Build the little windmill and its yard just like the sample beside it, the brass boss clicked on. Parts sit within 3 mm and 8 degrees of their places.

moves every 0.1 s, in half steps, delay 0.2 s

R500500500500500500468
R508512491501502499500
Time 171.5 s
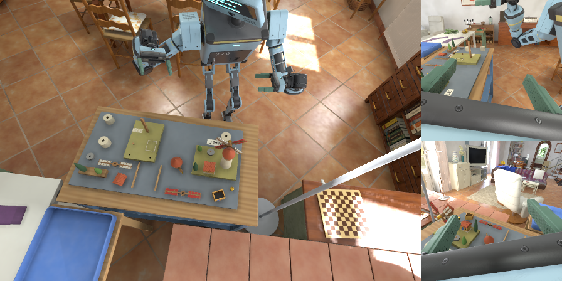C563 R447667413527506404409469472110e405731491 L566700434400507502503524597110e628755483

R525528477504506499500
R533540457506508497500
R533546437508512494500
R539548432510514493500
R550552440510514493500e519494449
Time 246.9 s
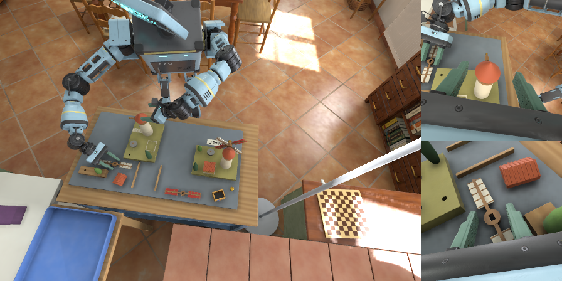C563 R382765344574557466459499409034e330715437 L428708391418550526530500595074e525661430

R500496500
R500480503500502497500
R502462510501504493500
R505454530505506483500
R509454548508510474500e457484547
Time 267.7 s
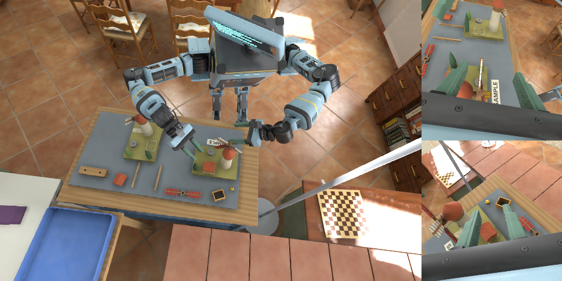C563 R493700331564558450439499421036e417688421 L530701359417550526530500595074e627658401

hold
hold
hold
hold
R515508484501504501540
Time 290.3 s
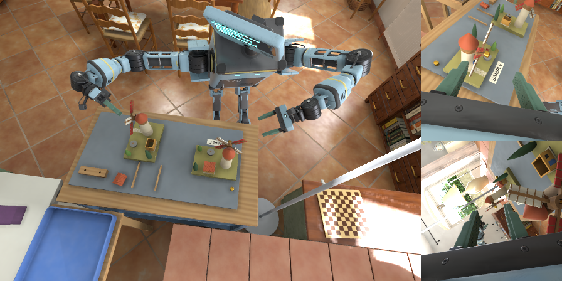C563 R403695380577539450477590536039e406698462 L568700368416553485480497598074e672655428

R532462439490484519500 L560498513504470496500e535492562
R534478439489484520500 L557500513504472496500e540516553
R540490436489482520500 L560502513503470497500e547540552
R547498434488482521500 L564500512503468497500e546546553
R554502430488480524500 L568500513503466497500e542550555
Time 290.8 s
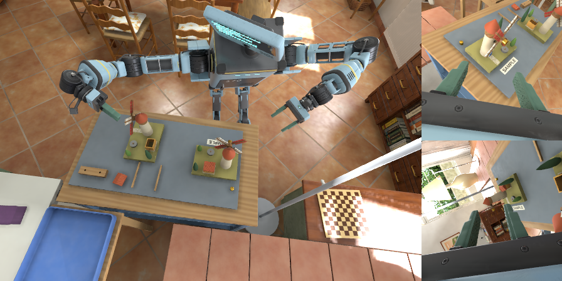C563 R412683363575550457456587523039e409689443 L585700372426555462452496588074e684658445

R558504428488478524500 L572500515503464497500e539552557
R564504428486476523500 L575500512504462499500e535554556
R568502433485474521500 L578498509504462499500e528556549
R571504435485474521500 L582498504503462497500e523558545
R575504437485474521500 L585498502504462496500e518550539
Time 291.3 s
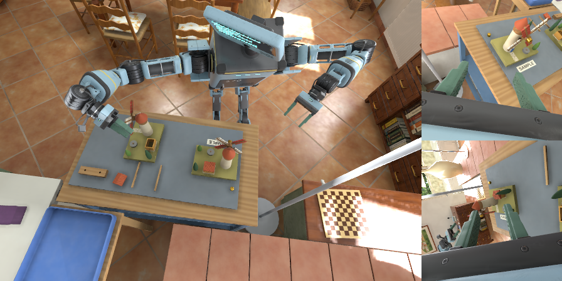C563 R428684343571561466435576501039e416682425 L605700376443558441426495567074e695673461

R578502442485474521500 L586498500504464496500e512542537
R581500445483474520500 L589496500503464497500e509538537
R584502451485474519500 L591496504503462497500e508536535
R587500454483472517500 L593496510503462497500e508534538
R587502456483472517500 L595498517503464497500e503532540
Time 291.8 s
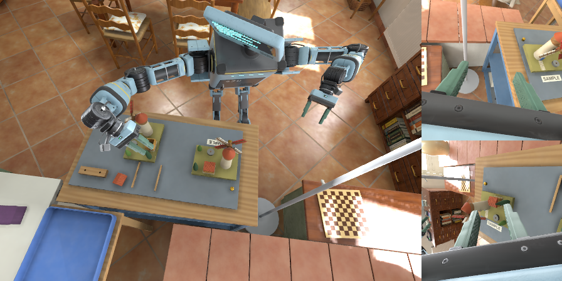C563 R450685327566571474425560472039e427677409 L629699376469561427407496536074e698686471

R590502462485470516500 L595498526503462497500e502530544
R594502466485470516500 L594500535503462497500e499530547
R594502469483470514500 L591500544503464497500
R596506473485470513500 L584504554504464496500
R594516477485470513500 L577504558504466496500
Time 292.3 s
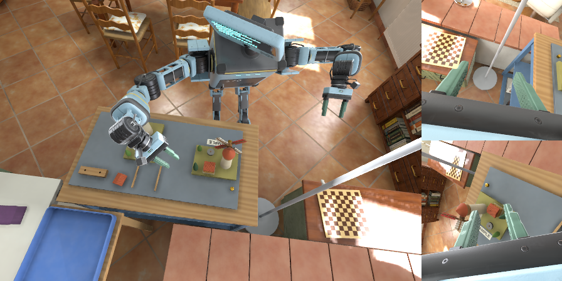C563 R475685316561577481429542444039e442673397 L655698383498563422400497501074e698695485

R590532482483470512500 L569502550503474497500
R583550486483470512500 L559502537501480499500e489502551
R573566493486472509500 L534502519
R565580496487474507500e511530486
R558588498489478506500e504530493
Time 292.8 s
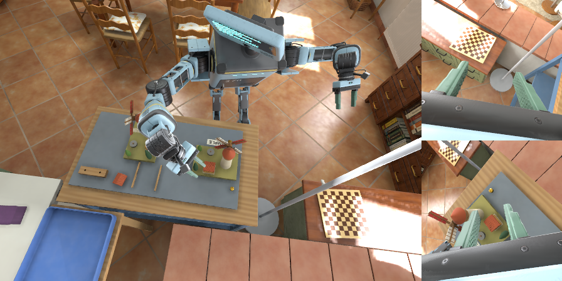C563 R500694311556582486445524420039e452676389 L674699396518564426403500476074e696700497

R555592501490480504500
R551594502492480503500
R551592502492482503500
R551594502490482504500 L500500500
R551592502490482504500
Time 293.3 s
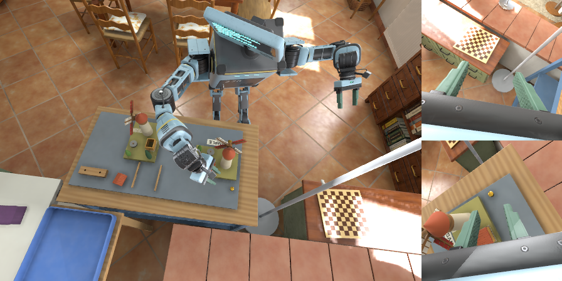C563 R516719311555583489462513408039e455686386 L675699396519564426403500476074e696700497

R550592501492482503500 L500500500500498500500
R547590501492482503500
R541580501492484503500
R533568501493488504500
R525556500494490503500
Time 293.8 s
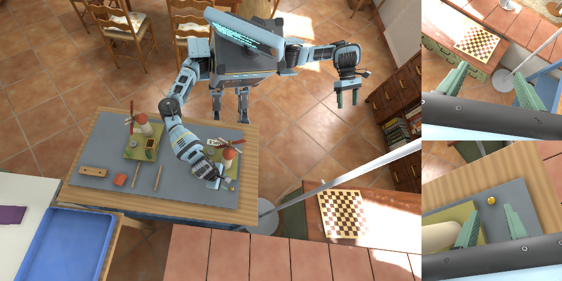C563 R529744311553584491478504402039e462698383 L675699396519564426403500475074e696700497

R518544498496494501500
R510524498
R503508500500498500500
hold
R500498500
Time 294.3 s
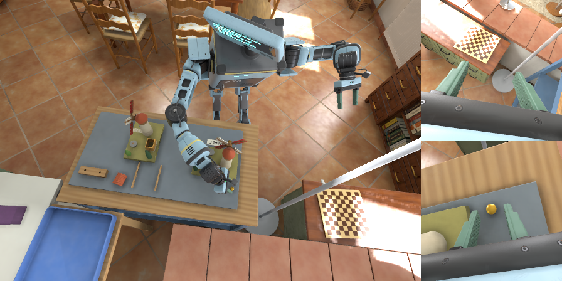C563 R535756311552585492485500401039e467703382 L675699396519564426403500475074e696700497

hold
hold
R504514501
R510528501
R513534501
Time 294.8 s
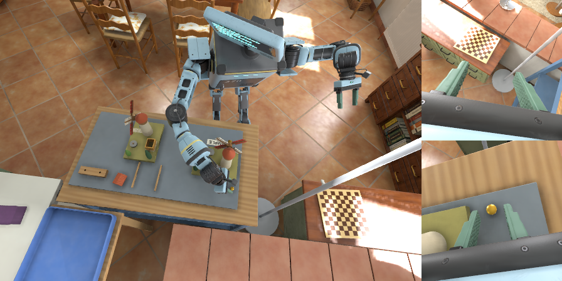C563 R535756311552585492485500401039e467703382 L675699396519564426403500475074e696700497

R513532501
R510526501
R507518498
R504510499500502500500
hold
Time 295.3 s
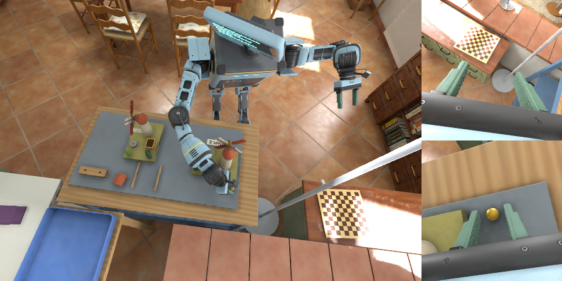C563 R538764311552585492485500401039e470707381 L675699396519564426403500475074e696700497

hold
hold
R500500500500500500460
hold
hold
hold
